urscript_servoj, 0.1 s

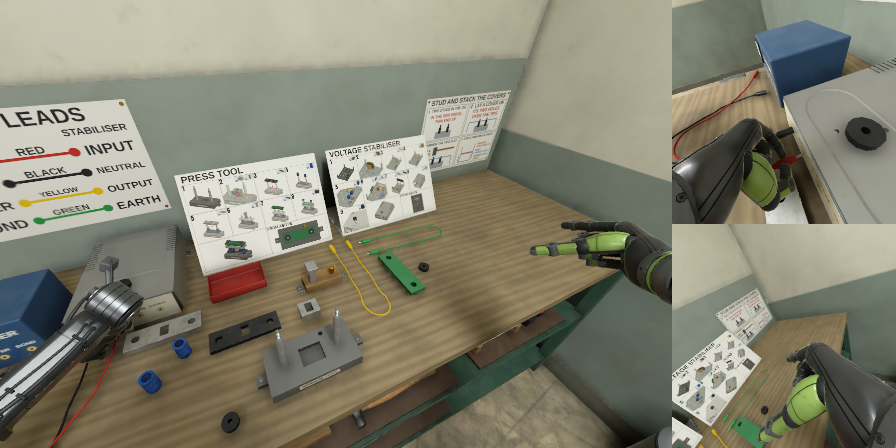R joints 58 91 -53 131 41 -48 132, 492 -330 315, 66 56 -50, 65 -76 -1, 72, tips 15 -12 123, 15 106 124, 6 43 74, -10 40 66, -21 39 60. L joints 6 56 -9 100 18 -100 138, 407 546 25, 41 12 -90, 49 -86 11, 2, tips 18 -34 107, 19 -56 108, 7 -45 63, -10 -43 56, -22 -42 51. Torso joints 468. Base. Camera 107 7 602, 80 7 -59, 9 -100 0
servoj([1.0148, 1.5933, -0.9247, 2.2839, 0.7081, -0.8364, 2.3044]) # right
rq_move(65) # right
set_thumb([0.015, -0.012, 0.123]) # right
set_index([0.015, 0.106, 0.124]) # right
set_middle([0.006, 0.043, 0.074]) # right
set_ring([-0.010, 0.040, 0.066]) # right
set_little([-0.021, 0.039, 0.060]) # right
servoj([0.1053, 0.9716, -0.1651, 1.7502, 0.3139, -1.7452, 2.4132]) # left
rq_move(250) # left
set_thumb([0.018, -0.034, 0.107]) # left
set_index([0.019, -0.056, 0.108]) # left
set_middle([0.007, -0.045, 0.063]) # left
set_ring([-0.010, -0.043, 0.056]) # left
set_little([-0.022, -0.042, 0.051]) # left
set_torso([0.468])
set_base([0.000, 0.000, 0.0000])

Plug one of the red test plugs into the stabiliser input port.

servoj([1.0149, 1.5916, -0.9245, 2.2831, 0.7082, -0.8376, 2.3036]) # right
rq_move(66) # right
set_middle([0.006, 0.043, 0.075]) # right
servoj([0.1122, 0.9690, -0.1682, 1.7430, 0.3109, -1.7421, 2.4114]) # left
rq_move(255) # left
set_thumb([0.020, -0.042, 0.102]) # left
set_index([0.021, -0.048, 0.103]) # left
set_middle([0.007, -0.044, 0.063]) # left
set_ring([-0.011, -0.043, 0.056]) # left
set_little([-0.021, -0.041, 0.052]) # left
set_base([0.000, 0.000, -0.0003])
